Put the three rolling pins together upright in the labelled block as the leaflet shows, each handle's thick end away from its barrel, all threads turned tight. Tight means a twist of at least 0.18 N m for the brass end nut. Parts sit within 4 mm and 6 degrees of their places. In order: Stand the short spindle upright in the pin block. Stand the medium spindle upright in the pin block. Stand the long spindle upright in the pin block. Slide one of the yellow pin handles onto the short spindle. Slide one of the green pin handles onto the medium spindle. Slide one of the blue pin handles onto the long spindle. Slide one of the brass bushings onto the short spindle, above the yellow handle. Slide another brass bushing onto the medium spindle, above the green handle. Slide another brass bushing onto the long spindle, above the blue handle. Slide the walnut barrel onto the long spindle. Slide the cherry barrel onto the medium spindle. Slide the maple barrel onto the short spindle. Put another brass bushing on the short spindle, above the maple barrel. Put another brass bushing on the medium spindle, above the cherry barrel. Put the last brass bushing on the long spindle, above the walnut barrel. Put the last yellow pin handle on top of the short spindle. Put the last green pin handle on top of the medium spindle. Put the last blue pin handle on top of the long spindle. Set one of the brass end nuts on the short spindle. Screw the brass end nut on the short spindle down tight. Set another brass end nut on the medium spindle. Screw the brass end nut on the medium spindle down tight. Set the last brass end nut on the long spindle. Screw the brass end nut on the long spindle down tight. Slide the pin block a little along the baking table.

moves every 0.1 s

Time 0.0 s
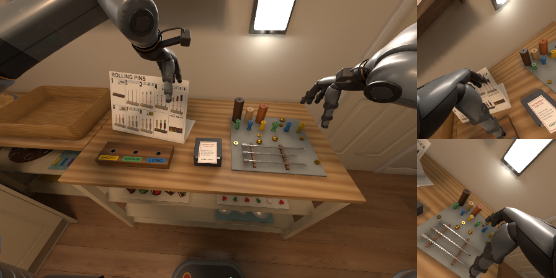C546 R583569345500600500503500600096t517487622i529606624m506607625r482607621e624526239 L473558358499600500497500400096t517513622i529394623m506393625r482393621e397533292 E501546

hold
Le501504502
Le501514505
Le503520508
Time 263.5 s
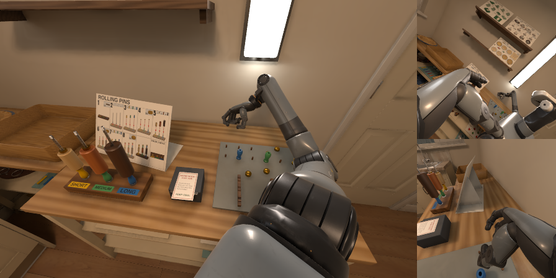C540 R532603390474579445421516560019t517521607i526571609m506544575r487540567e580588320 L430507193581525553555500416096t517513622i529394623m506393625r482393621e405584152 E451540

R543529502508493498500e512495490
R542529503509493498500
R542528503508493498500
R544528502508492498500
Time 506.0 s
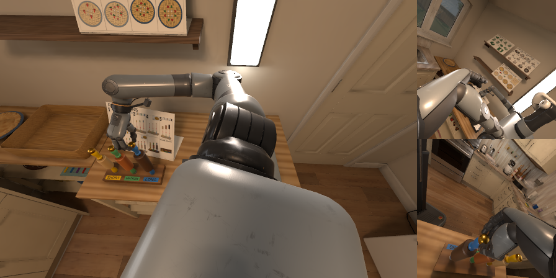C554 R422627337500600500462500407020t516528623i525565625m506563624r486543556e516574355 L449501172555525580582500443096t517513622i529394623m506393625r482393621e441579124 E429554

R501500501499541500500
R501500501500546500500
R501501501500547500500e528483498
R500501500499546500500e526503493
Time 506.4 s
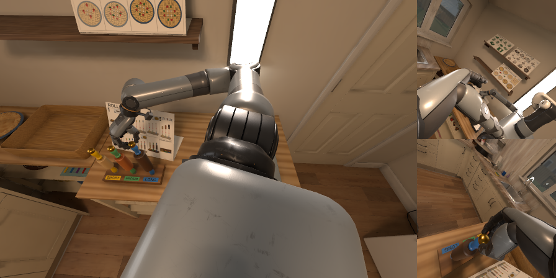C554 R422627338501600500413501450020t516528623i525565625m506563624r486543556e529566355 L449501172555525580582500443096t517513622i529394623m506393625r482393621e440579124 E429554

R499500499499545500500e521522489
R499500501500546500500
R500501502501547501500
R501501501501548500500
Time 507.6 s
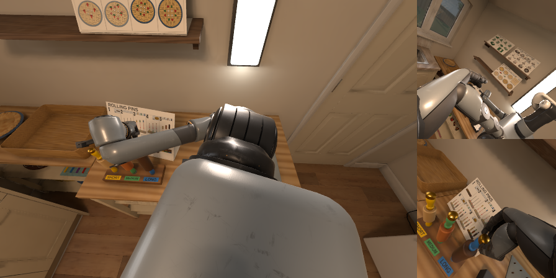C554 R423627338499600500477500597020t516528623i525565625m506563624r486543556e514601339 L449501172555525580582500443096t517513622i529394623m506393625r482393621e441579124 E429554

hold
Rt504511497i499491497m500498499
hold
hold
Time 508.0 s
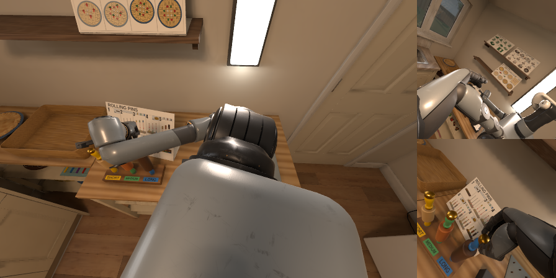C554 R423627338499600500477500597020t517527623i525565625m506563624r486543556e514601339 L449501172555525580582500443096t517513622i529394623m506393625r482393621e441579124 E429554

R499501500500499500500t501506499i500495499m500499500
R500500501500498500500t499501500i500499500m500499500
R501500501t499499500i500501500m500501500
R500501500500498500500t499499500i500501500m500502500
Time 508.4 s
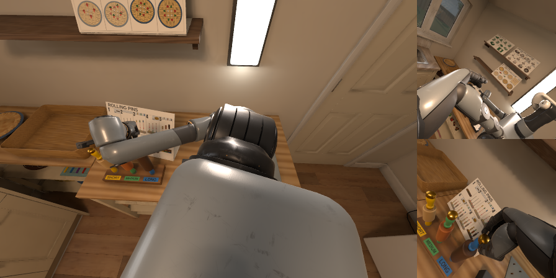C554 R423627338500600500475500597022t517526623i525566625m506563624r486543556e514601340 L449501172555525580582500443096t517513622i529394623m506393625r482393621e441579124 E429554

R500501500500496500500t500498500i500502500m500503500
R500500500500492500500t500498500i500503500m500503500
R500500500500476500500t500495500i501506500m500505500r500499503e523483512
R501500501500459500500t500497500m500505500r500499505
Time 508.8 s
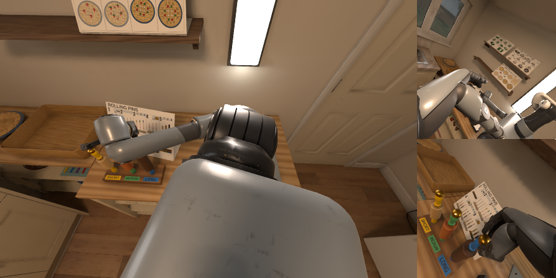C554 R423627338500600500457500590029t516523623i526569625m506567624r486543557e520597342 L449501172555524580582500443096t517513622i529394623m506393625r482393621e441579124 E429554

R502499501499451501500i500503499r500499505
R502499500499448501500r500499505
R501499500500448501500r500499505e529454516
R499500500500450501500r500499504
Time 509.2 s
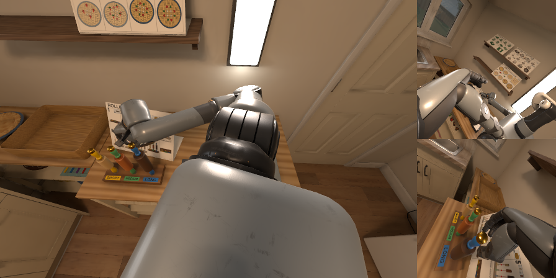C554 R423628338501600500407501536034t516521623i526572624m506571624r487541564e534580349 L449501172555525580582500443096t517513622i529394623m506393625r482393621e440579124 E429554

R498500500499452501500i500499500r500499503
R499499501499455501500
R499499502499457501500e487471510
R499499502499458501500
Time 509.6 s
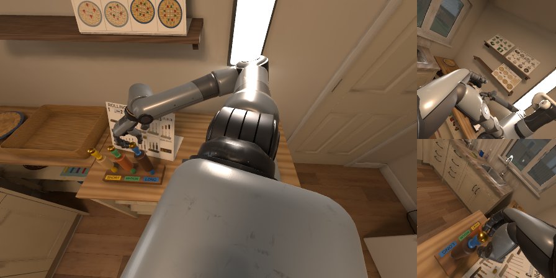C554 R423628338501600501405501467033t516521623i526571624m506571624r487540567e533563355 L449501172555524580582500443096t517513622i529394623m506393625r482393621e441579124 E429554

R499499501499457501500
R499499500499453501500
R499499499499450500500
R499499499500448500500
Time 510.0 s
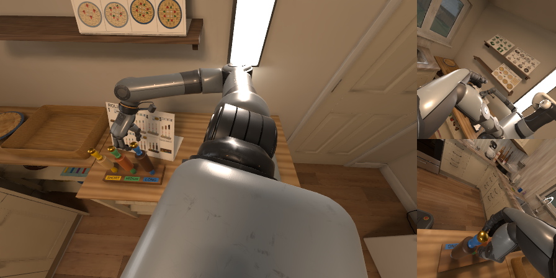C554 R423628339500600500448500414033t516521623i526571624m506571624r487540567e520570356 L449502172555525580582500443096t517513622i529394623m506393625r482393621e441580124 E429554

R499499499500447500500
R499499499500448500500
R499499499500449499500
R499500498500448499500e455495495
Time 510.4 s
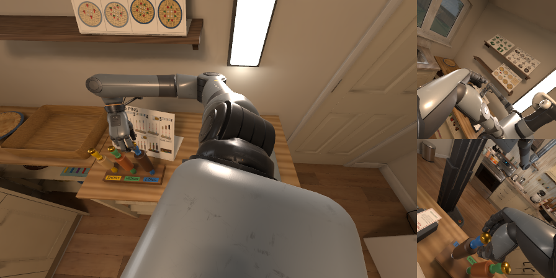C554 R423628338499600500524500403033t516521623i526571624m506571624r487540567e501576354 L449502172555525580582500443096t517513622i529394623m506393625r482393621e441580124 E429554

R499500499500455500500e463482499
R500499500501474499500
R501498500501492499500
hold
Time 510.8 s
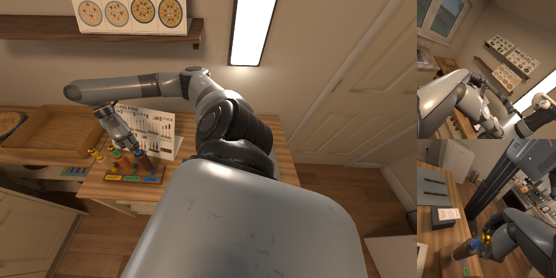C554 R423628338500600500562500422033t516521623i526571624m506571624r487540567e491571354 L449501172555524580582500443096t517513622i529394623m506393625r482393621e441579124 E429554

hold
hold
hold
R498501499500501500500t500501500e499495501
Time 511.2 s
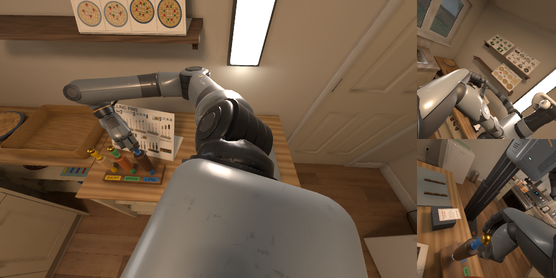C554 R423627338500600500562500422033t516521623i526571624m506571624r487540567e491571353 L449501172555525580582500443096t517513622i529394623m506393625r482393621e441579124 E429554

R498500499500502500500t500507500i499495500m500494500e499492502
R499499500500503500500t500505500i500496500m500496500e501493502
R501500501500504500500t501509498i500496499m500496499r500500499e503495502
R501500500500506500500t502521494i499490498m500491497r500500497e504496502
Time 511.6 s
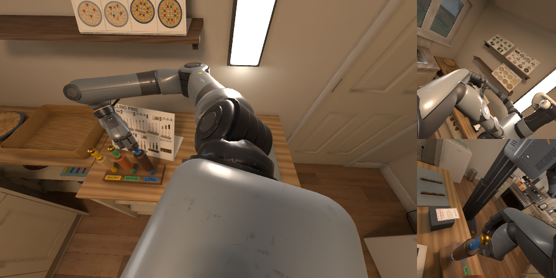C554 R422628338500600500559500419023t517527623i525567624m506567624r487540566e491568354 L449501172555525580582500443096t517513622i529394623m506393625r482393621e441579124 E429554

R500500500500510500500t504532487i499484495m500485494
R500500500500525500500t504531487i499483495m500484494r500500497
R501500500500542500500t505531486i499483494m500483493r500500497
R501500501500549500500t505531487i499482494r500500497
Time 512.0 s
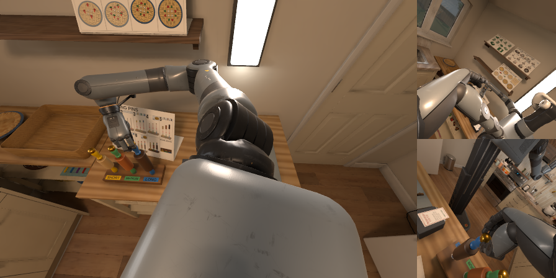C554 R423628338500600500524500403018t516532622i525566624m506566624r487540562e499566357 L449501172555524580582500443096t517513622i529394623m506393625r482393621e441579124 E429554

R502500501500550500500t505530487i499483494r500500497
R502500501500552501500t505529488i499484495m500484494r500500497
R501500500500551501500t505528488i499485495m500486494
R500500500499548500500t504526490i499486496m500487495r500501498
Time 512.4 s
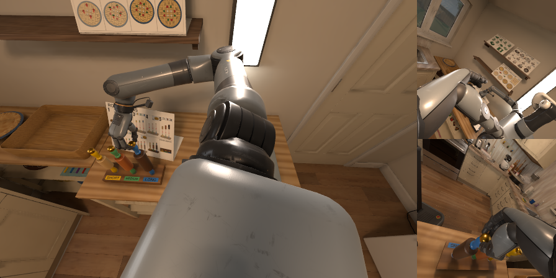C554 R423628338500600501451501413018t516531623i525565624m506565624r487540559e517558358 L449501172555525580582500443096t517513622i529394623m506393625r482393621e440579124 E429554

R500501500500546500500t504525491i499487496
R500501500500539500500t504524491m500488495r500501499
R501501500500533501500t504523491r500501499
R501501500500530501500t504523492i499488497r500501499
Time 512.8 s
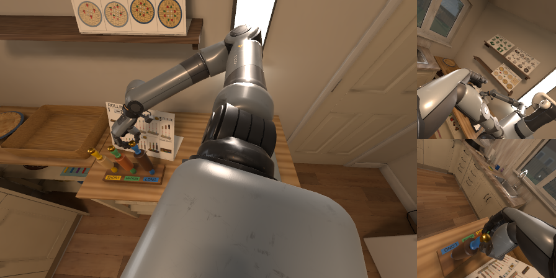C554 R423628339501600500410501457018t516531623i525565624m506565624r487541557e525546358 L449501172555525580582500443096t517513622i529394623m506393625r482393621e441579124 E429554

R501501499500529500500i499488496r500501499
R500501498500530500500
R500501499500531500500
R500501499500533500500e503517500
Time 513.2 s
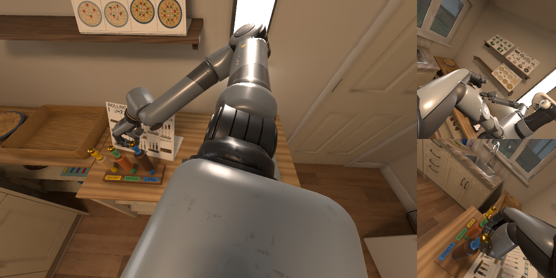C554 R423628338501600499400501501018t516531623i525565624m506565624r486542556e529546357 L449501172555525580582500443096t517513622i529394623m506393625r482393621e441579124 E429554

R499501500501540500500
R499501500501547500500
R499501501501551500500t504524491i499488496
R499501501501551500500
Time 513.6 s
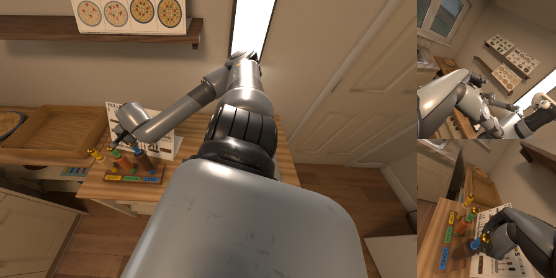C554 R423628338500600499423501564018t516531623i525565624m506565624r486542556e525564357 L449501172555525580582500443096t517513622i529394623m506393625r482393621e440579124 E429554

R499501500501550499500e463552490
R500500499501547499500
R500500499501530499500t504525490i499487496
hold
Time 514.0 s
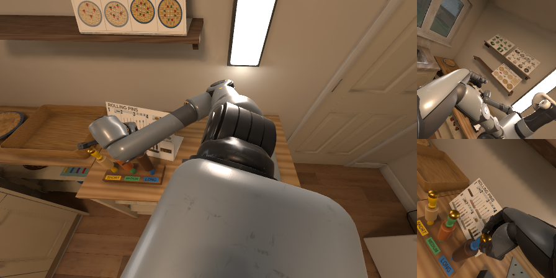C554 R423628338499600499476500597018t516531623i525565624m506565624r486542556e512582352 L449501172555525580582500443096t517513622i529394623m506393625r482393621e441579124 E429554

hold
hold
hold
hold
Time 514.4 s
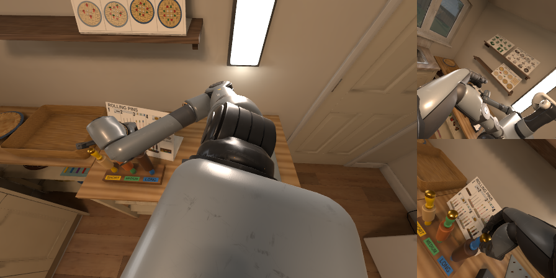C554 R423628338500600500477500597018t517531622i525566624m506565624r486542556e511583352 L449501172555525580582500443096t517513622i529394623m506393625r482393621e440579124 E429554

hold
Rt502513496i499493498m500493497
R500500500500498500500t500499500i500499500m500499500
Ri500501500m500501500
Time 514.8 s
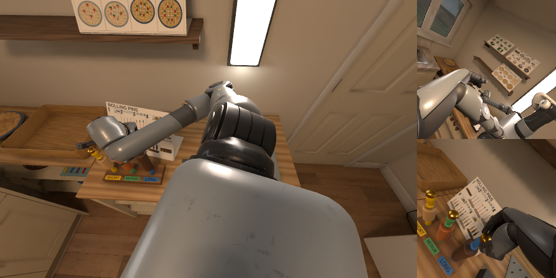C554 R423628338500600500475500597019t517530623i525566624m506566624r486542556e512582352 L449501172555525580582500443096t517513622i529394623m506393625r482393621e441579124 E429554

R501500500500498500500t500499500i500502500m500502500
R500500500500496500500t500499500i500502500m500502500
R500500500500492500500t500498500i500503500m500503500
R500500501500477500500t500496500i500503500m500504500
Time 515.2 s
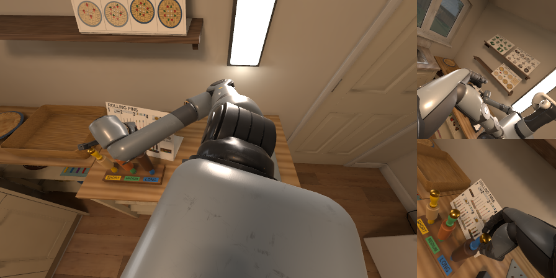C554 R423628338500600500469500595024t517528623i526569624m506568624r486542556e514581353 L449501172555525580582500443096t517513622i529394623m506393625r482393621e441579124 E429554

R500500501500461501500m500502500e532460512
R502500500500453501500t500497500r500499503
R502500500499451501500t500498500r500499505
R501499500499451501500t500498500m500501500r500499505
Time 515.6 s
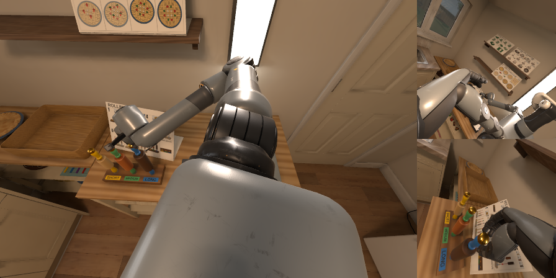C554 R423628338500600500417500556030t517524623i526571624m506571624r487541559e526562357 L449501172555525580582500443096t517513622i529394623m506393625r482393621e440579124 E429554

R500499500499452501500r500499506
R499499500499459500500r500499505
R498499501499465501500t500499500e495470500
R499499502500468501500t500499500r500500502
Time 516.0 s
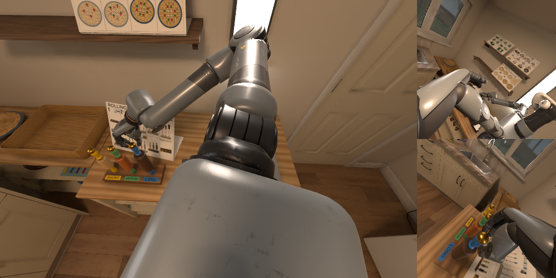C554 R423628338501600500400501496032t516523623i526571624m506572624r487540566e528545357 L449501172555524580582500443096t517513622i529394623m506393625r482393621e441579124 E429554

R500499502500469501500t500499501
R500500501499470500500
R500500500500471500500
R499499499500467500500
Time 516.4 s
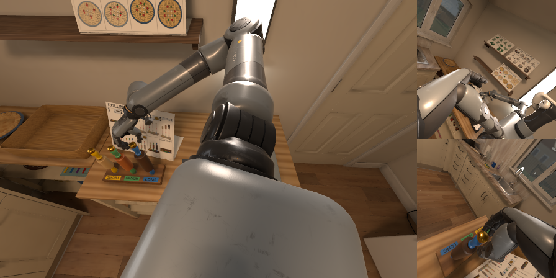C554 R423628338500600500412500452033t516522624i526571624m506572624r487540566e524544358 L449501172555525580582500443096t517513622i529394623m506393625r482393621e441579124 E429554

R499499500500461500500
R499499500499457500500
R500500500499454500500
R500500500500452500500
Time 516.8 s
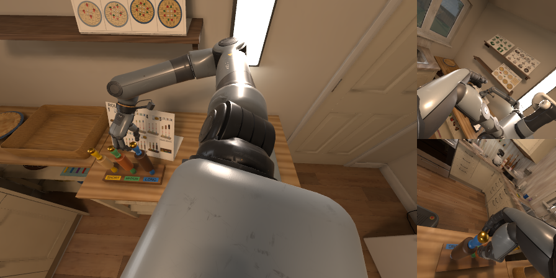C554 R423628338499600500458499409033t516522624i526571624m506572624r487540566e515556359 L449501172555525580582500443096t517513622i529394623m506393625r482393621e441579124 E429554

R499500500501451500500e459525496
R500500500501451499500
R500500500501451499500e458510493
R500501500501459499500
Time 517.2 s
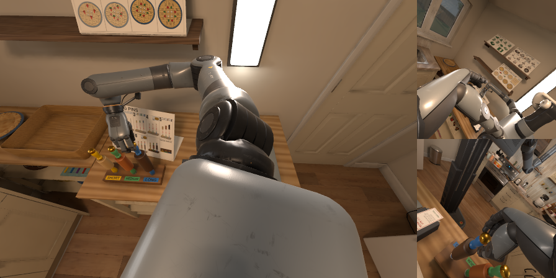C554 R423628338499600499530499405033t516522624i526571624m506572624r487540566e498564357 L449502172555525580582500443096t517513622i529394623m506393625r482393621e441579124 E429554

R500500500501477499500
hold
R501500501
hold
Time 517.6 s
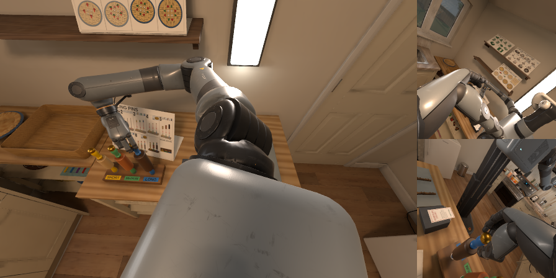C554 R422628338500600499548499412033t516522624i526571624m506572624r487540566e493565356 L449501172555525580582500443096t517513622i529394623m506393625r482393621e441579124 E429554

hold
hold
R500500499500501500500t500504500i500498500m500498500
R502500499500502500500t500506500i499493500m500492500
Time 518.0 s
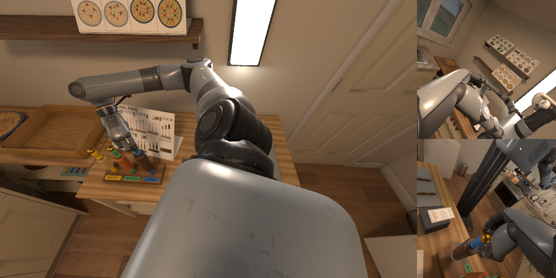C554 R422628338500600499548499412032t516523624i526571624m506571624r487540566e493565356 L449501172555525580582500443096t517513622i529394623m506393625r482393621e441579124 E429554

R502500500500503500500i500496500m500491500
R501500500500504500500t500505500i500496500m500496500
R500500500500506500500t500501500i500501500m500501500
R500500500500510500500t502514496i500494499m500495498r500500499
